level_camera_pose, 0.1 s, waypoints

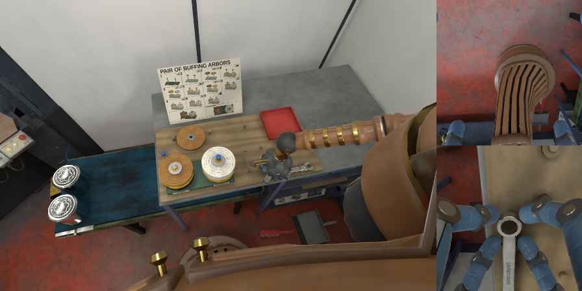R 252 950 391, 0 100 0, 55 0 84, 39, tips 0 -30 179, 30 0 179, 0 29 179, -29 0 179. L -617 629 -326, 0 100 0, -79 0 61, 195, tips 0 110 179, 110 0 179, 0 -110 179, -110 0 179. Base. Head -17 60. Camera 988, 0 87 50, 100 0 0
R563738348500600500555500584039t500500500i500500500m500500500r500500500 L346657168500600500421500561195t500500500i500500500m500500500r500500500 B500500500 E500500

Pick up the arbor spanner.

R563740348500600500556500583039 L346657168500600500421500562195 B500499500 E499500
